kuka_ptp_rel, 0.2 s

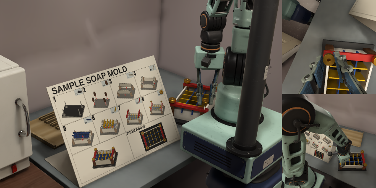R joints 57 11 23 144 -10 27 -159, 257 -164 120, 0 0 -100, 73 69 -1, 25. Torso joints 426. Base. Camera -543 996 796, 62 -65 -43, -71 -70 3

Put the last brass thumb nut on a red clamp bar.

PTP_REL {A1 -0.10, A2 0.85, A3 -0.31, A4 0.14, A5 -0.40, A6 -0.89, A7 0.17}
GRIP(14.9)
